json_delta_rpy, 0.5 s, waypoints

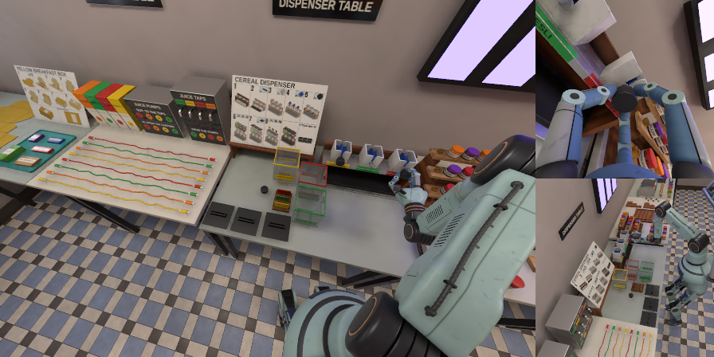R 447 -394 131, 95 -30 0, -26 -83 49, 30, tips 0 -22 146, 19 12 146, -21 12 146. Base. Camera 45 205 721, 58 -4 -81, -7 -100 0

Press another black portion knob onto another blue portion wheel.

{"arm": {"position": {"x": 12.5, "y": -3.7, "z": -0.1}, "grip": 0.10, "thumb": {"thumb_x": 0.0, "thumb_y": 13.5, "thumb_z": -6.1}, "index": {"index_x": -20.1, "index_y": -10.0, "index_z": -11.1}, "middle": {"middle_x": 21.2, "middle_y": -10.9, "middle_z": -11.1}}, "base": {"forward": 0.1, "left": 0.0, "turn_left": 0.0}}
